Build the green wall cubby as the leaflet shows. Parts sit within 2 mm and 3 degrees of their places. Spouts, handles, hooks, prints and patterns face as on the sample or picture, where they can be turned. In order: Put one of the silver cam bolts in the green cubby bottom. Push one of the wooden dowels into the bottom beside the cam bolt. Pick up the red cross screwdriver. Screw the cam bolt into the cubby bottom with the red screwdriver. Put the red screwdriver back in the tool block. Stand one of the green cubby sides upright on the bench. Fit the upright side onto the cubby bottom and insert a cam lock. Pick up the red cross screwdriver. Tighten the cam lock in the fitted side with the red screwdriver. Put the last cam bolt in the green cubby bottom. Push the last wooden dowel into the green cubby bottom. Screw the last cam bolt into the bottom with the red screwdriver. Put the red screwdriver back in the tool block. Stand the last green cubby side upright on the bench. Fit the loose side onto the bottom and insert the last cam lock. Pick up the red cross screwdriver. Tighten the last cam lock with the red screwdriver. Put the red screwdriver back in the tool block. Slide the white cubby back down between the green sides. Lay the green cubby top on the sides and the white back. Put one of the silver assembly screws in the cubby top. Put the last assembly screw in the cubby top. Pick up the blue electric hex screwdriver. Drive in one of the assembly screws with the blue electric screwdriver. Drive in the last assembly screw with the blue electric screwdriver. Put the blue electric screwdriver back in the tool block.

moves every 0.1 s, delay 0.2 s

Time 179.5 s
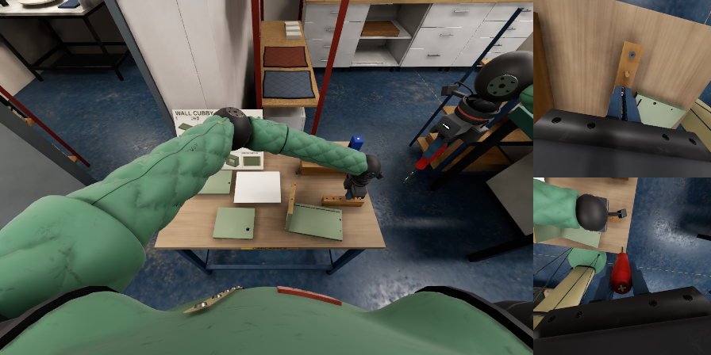C555 R612607343499600499594501534027e689549244 L588699362500600500495500400005e471594358 E500554

L492487482
L487497464
L482508449e494510498
L480513445e495511497
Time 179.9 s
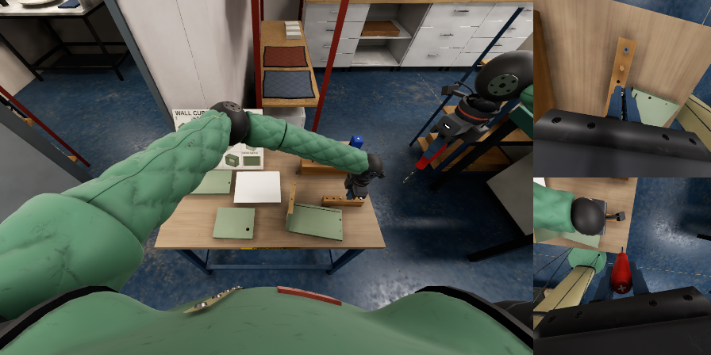C555 R611607343499600499594501534027e689548244 L586694357500600500496500400005e467592359 E500554

L482512450e497513496
L485511458e499513496
L489507469e500511496
L493503482e502506497
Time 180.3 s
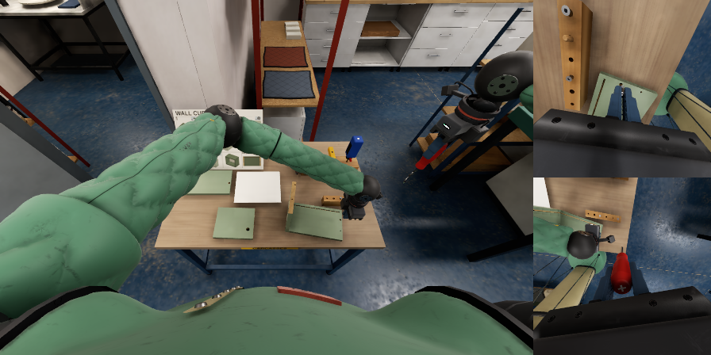C555 R612607343499600499594501534027e690549244 L578700335500600500495500400005e464596359 E500554

L496502490
hold
hold
L499498499
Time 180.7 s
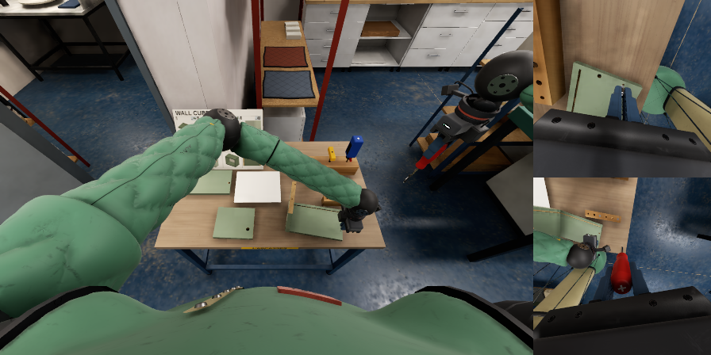C555 R612607343499600499594501534027e689549244 L575702328500600500496500400005e463597359 E500554

hold
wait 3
L499500499
L498502499
L498504499500500499500
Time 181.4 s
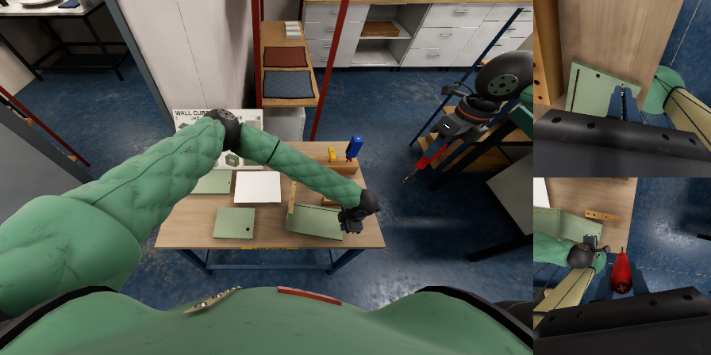C555 R612607343499600499594501534027e689548244 L575702328500600500495500400005e463597359 E500554

L498505499500501499500
L498505499500507500500
L499503499500517500500
L499501499501532500500e513489501
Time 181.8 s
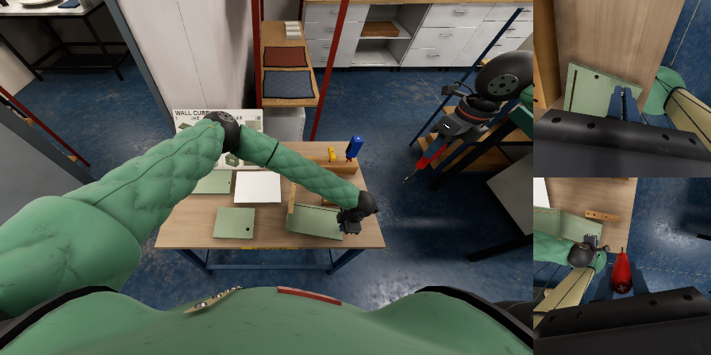C555 R612607343499600499594501534027e690548244 L575705328500600500491500400005e463598358 E500554

L499501499501544500500
L499501499500543500500
L499501499500533500500e507498499
L499501500500521500500e501509497
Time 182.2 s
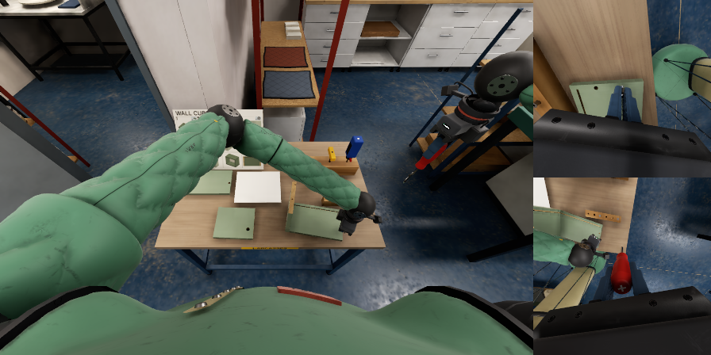C555 R612607343499600499594501534027e690549245 L575705328500600500446500416005e466594360 E500554

L498501500500511500500e498514496
hold
hold
hold
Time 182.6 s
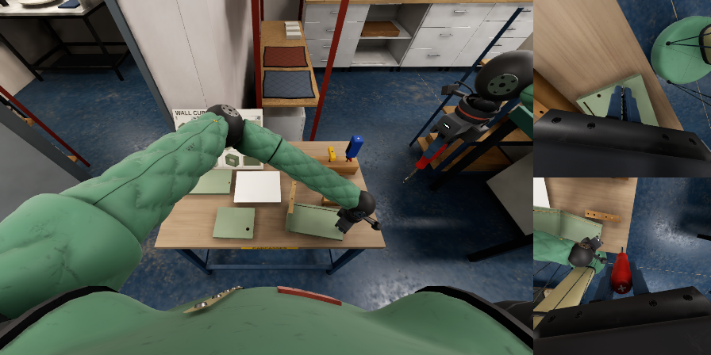C555 R612607343499600499594501534027e689548245 L575705329500600499425500433005e465594360 E500554

hold
L499500499
L499499499501500500522
hold
hold
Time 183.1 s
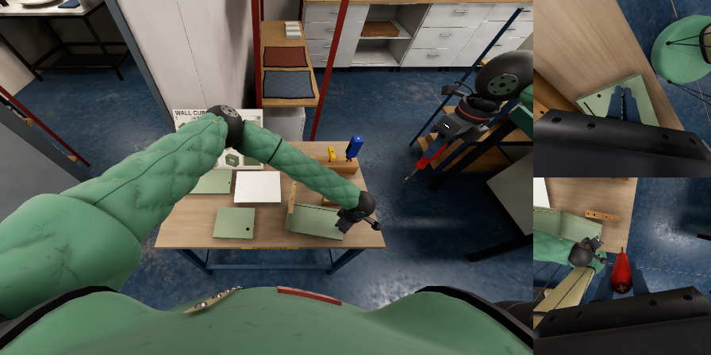C555 R612607343499600499594501534027e689548245 L575705329500600500425500433005e465594360 E500554

L499498499
hold
hold
hold
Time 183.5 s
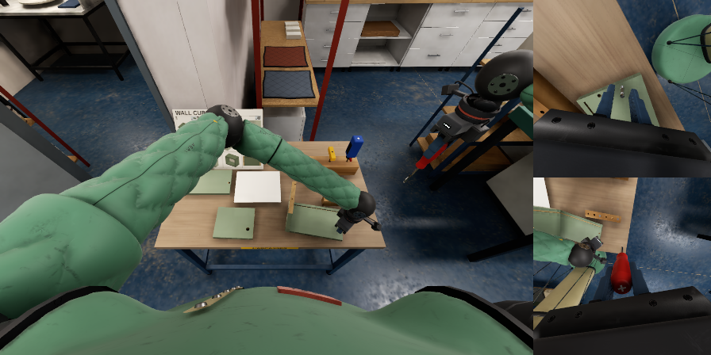C555 R612607343499600499594501534027e689548244 L575705328500600500425500433027e465594359 E500554

L499496499
L499493499
L499487499
L500482500
L504479508500494500500
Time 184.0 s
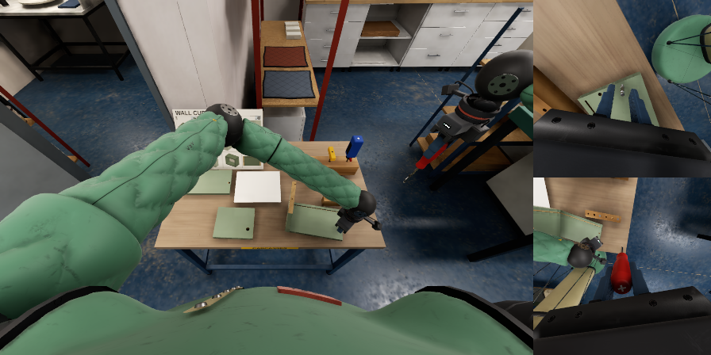C555 R612607343499600499594501534027e689548244 L575702328500600500425500433027e465592360 E500554

L510477519500487500497
L520483535500476500500
L527491546500468500500e517507493
L529494550500466500500e523509491
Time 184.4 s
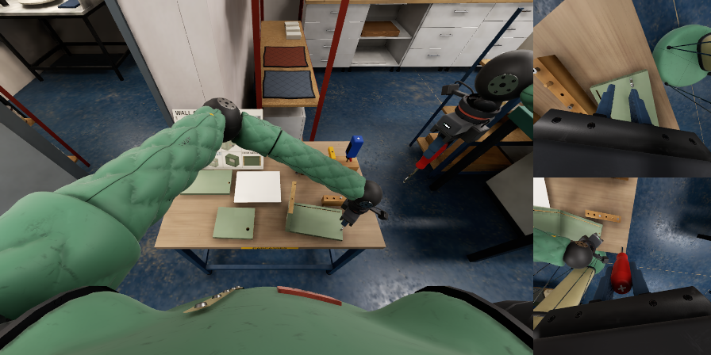C555 R612607343499600499594501534027e690549245 L580694337500600500440500420027e466590361 E500554

L527494548500468500500e524509490
L522496538501473499500
L516496528501480499500
L509496517501487499500
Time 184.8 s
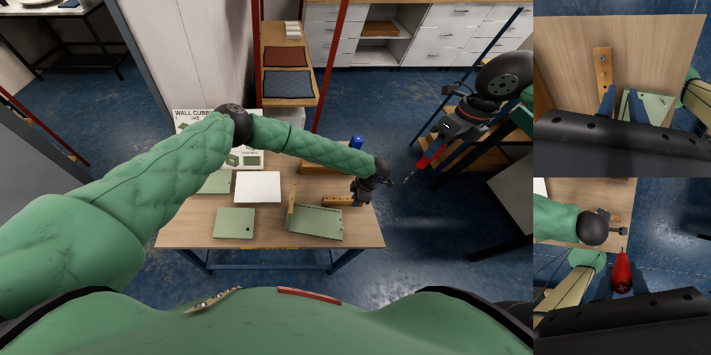C555 R612607343499600499594501534027e689548244 L592693357500600499483499401024e473593357 E500554

L504497508501494500500
L501499502501498500500
L500499500
hold
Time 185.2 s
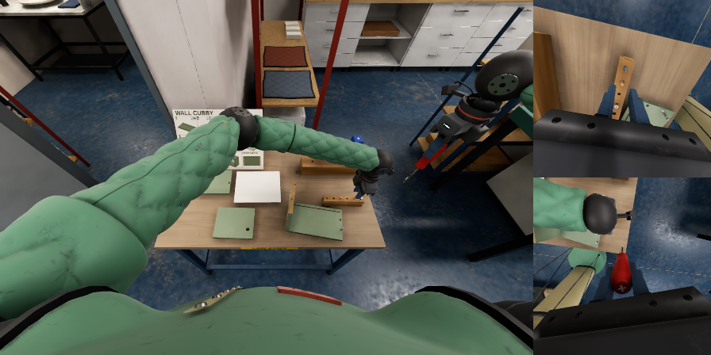C555 R611607343499600499594501534027e689548244 L595692362500600500495500400024e475594356 E500554

hold
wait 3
L499500499
L499503499
L499508498
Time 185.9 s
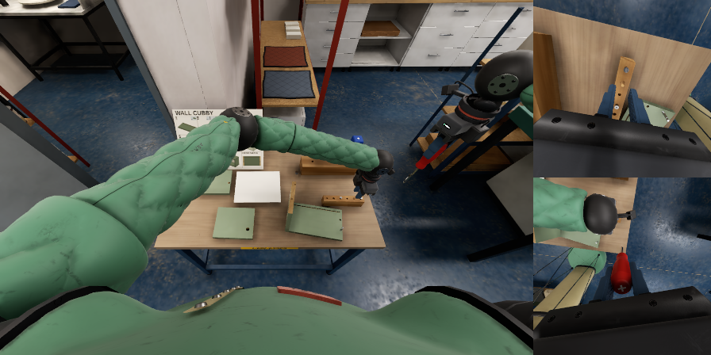C555 R611607343499600499594501534027e689548244 L595692362500600500495500400024e475594356 E500554

L499512498
L499514499
L499513500e511509492
L499509499
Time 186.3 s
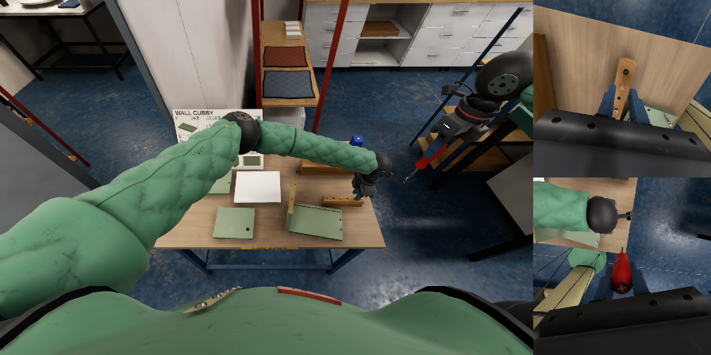C555 R611607343499600499594501534027e689548244 L595698362500600500495500400024e476597355 E500554

L499504498500500500500
hold
hold
L499498499500500500477
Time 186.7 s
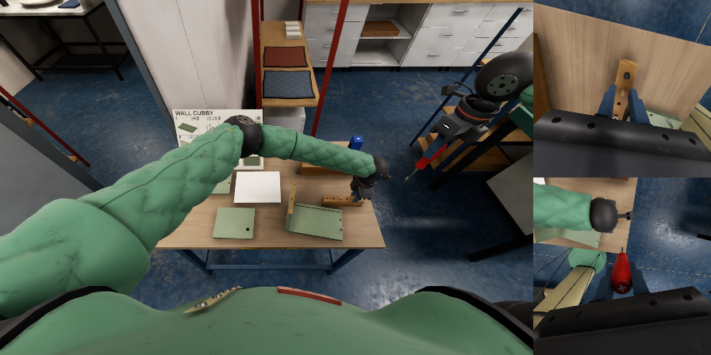C555 R611607343499600499594501534027e689548244 L595701362500600500495500400024e477598354 E500554

hold
hold
hold
hold
hold
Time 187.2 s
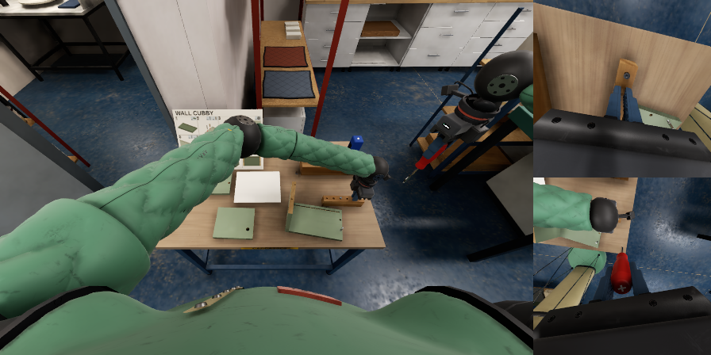C555 R611607343499600499594501534027e689548244 L595701362500600500495500400006e477598354 E500554

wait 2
L498496499
L498493499
L499489499
L498486498
L491487489
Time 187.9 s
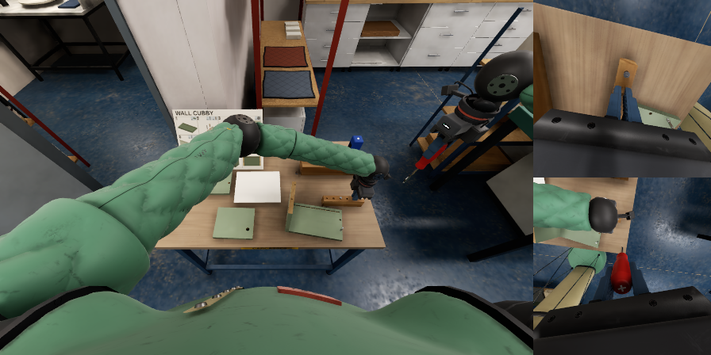C555 R611607343499600499594501534027e689548244 L595700362500600500495500400006e477598354 E500554

L482491478
L472502466e481503505
L467512460e480507503
L469514463
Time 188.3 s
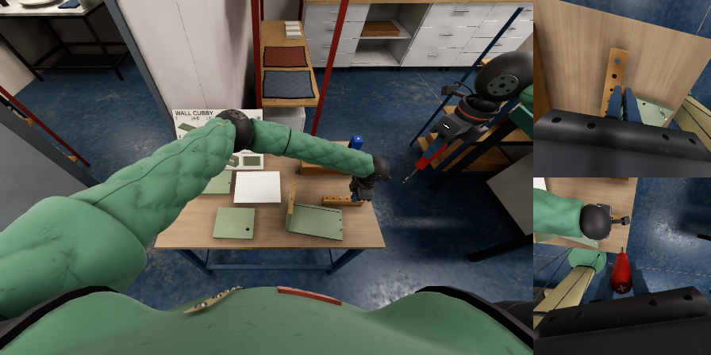C555 R611607343499600499594501534027e689548244 L590696356500600500495500400006e472596357 E500554

L475512470
L486507481
L493503491
L497500496
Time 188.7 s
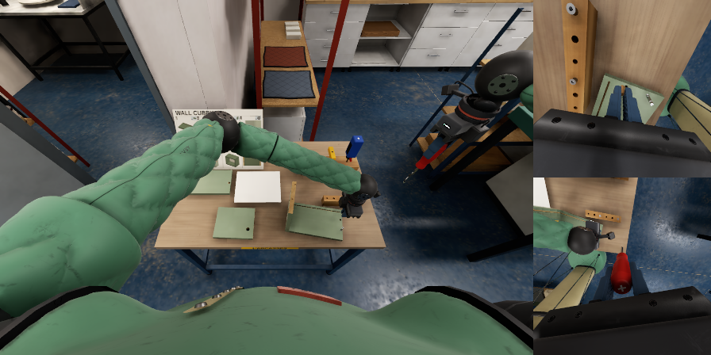C555 R612607343499600499594501534027e690549244 L578702341500600500495500400006e462599358 E500554

hold
hold
hold
hold
hold
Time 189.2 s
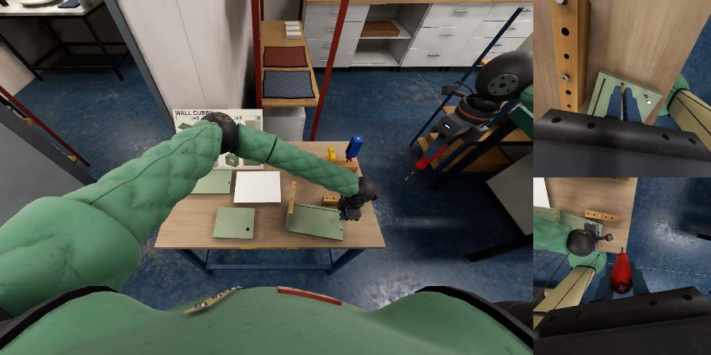C555 R612607343499600499594501534027e689548244 L577702341500600500495500400006e461599358 E500554

hold
L499500499
L499501499
L499503499
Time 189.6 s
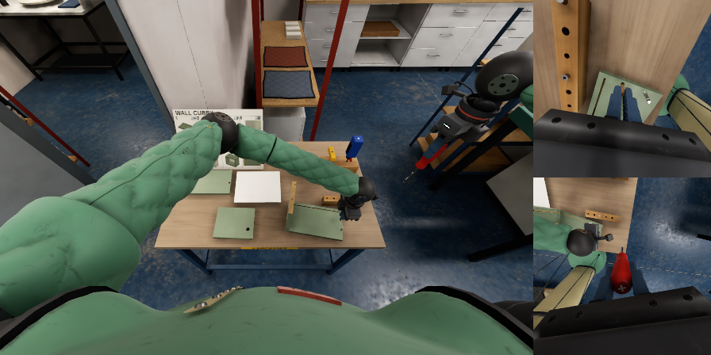C555 R612607343499600499594501534027e689548244 L577702341500600500495500400006e461599358 E500554

L499505498
L499506498
L499505499
L499503499
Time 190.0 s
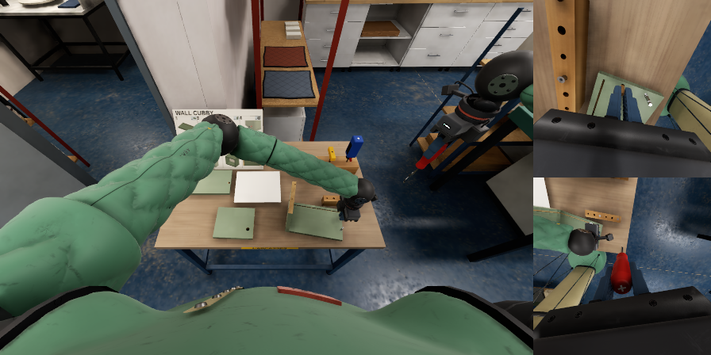C555 R612607343499600499594501534027e689548244 L577705340500600500495500400006e462601358 E500554

L499502499
hold
hold
hold
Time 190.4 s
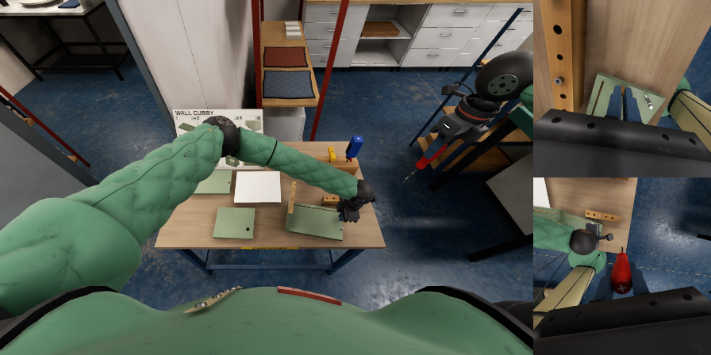C555 R612607343499600499594501534027e690549244 L578706341500600500495500400006e462601358 E500554

L499499499
L499498499500500500512
hold
hold
hold
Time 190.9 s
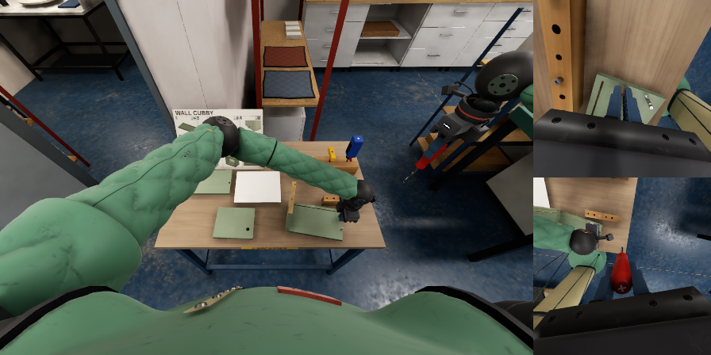C555 R612607343499600499594501534027e689548244 L577706340500600500495500400006e462601357 E500554

hold
hold
L499496499
L499494499
L499491499
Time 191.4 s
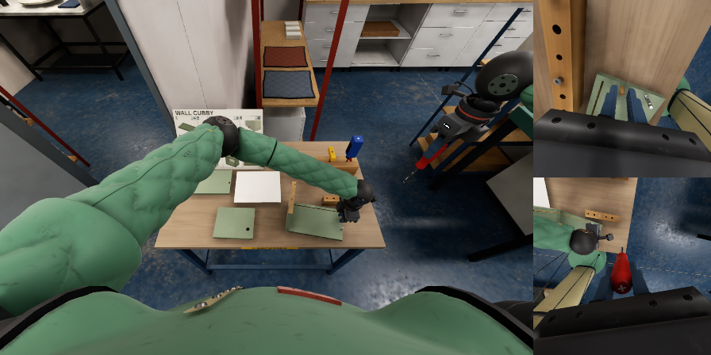C555 R612607343499600499594501534027e689548244 L577706340500600500495500400018e462601357 E500554

L499488500e505495501
L499489504e504494501
L499494508e504498500
L499501508
